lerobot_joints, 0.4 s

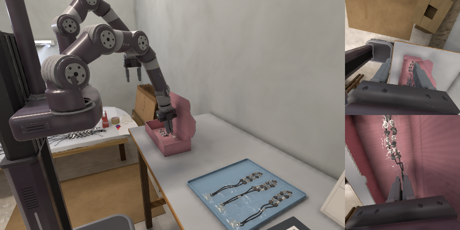R joints -31 55 28 71 -10 20 130, 475 41 65, 14 1 -99, 99 0 14, 9. L joints 22 1 31 104 0 44 -112, 367 314 313, -1 0 -100, 100 0 -1, 58. Torso joints 770. Base. Camera 123 -860 503, 36 87 -34, 92 -39 -3
{"right_j1.pos": -30.7, "right_j2.pos": 54.6, "right_j3.pos": 27.5, "right_j4.pos": 70.8, "right_j5.pos": -10.4, "right_j6.pos": 20.3, "right_j7.pos": 130.1, "right_grip.pos": 10, "left_j1.pos": 22.0, "left_j2.pos": 1.3, "left_j3.pos": 31.0, "left_j4.pos": 103.7, "left_j5.pos": 0.0, "left_j6.pos": 44.4, "left_j7.pos": -112.1, "left_grip.pos": 62, "t1.pos": 769.9, "forward.pos": 0.0, "left.pos": 0.0, "turn_left.pos": 0.0}

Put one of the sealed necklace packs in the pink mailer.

{"right_j1.pos": -27.4, "right_j2.pos": 56.7, "right_j3.pos": 29.4, "right_j4.pos": 70.8, "right_j5.pos": -11.5, "right_j6.pos": 16.2, "right_j7.pos": 128.1, "right_grip.pos": 32, "left_j1.pos": 22.1, "left_j2.pos": 1.3, "left_j3.pos": 31.0, "left_j4.pos": 103.7, "left_j5.pos": 0.0, "left_j6.pos": 44.3, "left_j7.pos": -112.1, "left_grip.pos": 62, "t1.pos": 769.9, "forward.pos": 0.0, "left.pos": -0.1, "turn_left.pos": 0.0}
